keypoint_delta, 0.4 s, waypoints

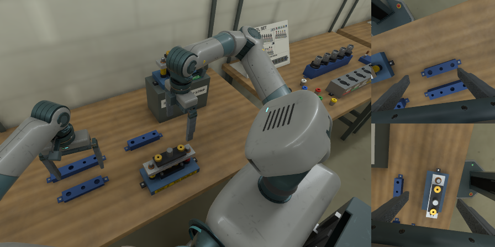R 5 596 563, 0 100 0, 53 0 -85, 128. L -330 685 419, 0 100 0, -94 0 -35, 128. Base. Camera 862, 3 72 69, 100 -5 0

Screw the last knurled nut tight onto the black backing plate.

R500498501501499500501499499 L500500500495501499504500502 B500500500
